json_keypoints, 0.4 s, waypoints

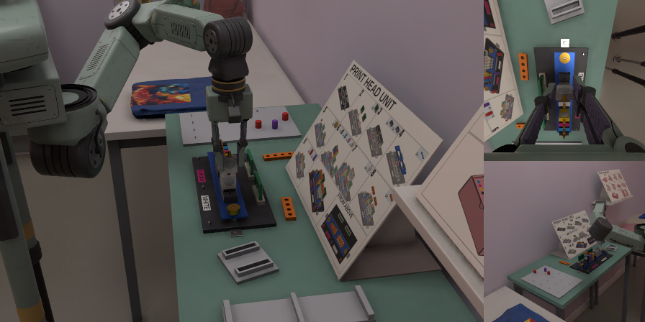R 525 -78 132, 0 1 -100, -97 23 0, 29. Base. Camera 182 -994 644, 33 82 -47, 93 -38 -1
{"arm": {"points": [525.1, -79.4, 251.7, 548.8, -83.5, 131.7, 501.4, -72.1, 131.8]}, "base": [0.0, 0.0, 0.000]}

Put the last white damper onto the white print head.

{"arm": {"points": [524.5, -80.8, 215.5, 544.0, -84.6, 95.5, 505.3, -75.2, 95.5]}, "base": [-0.5, 0.2, 0.000]}
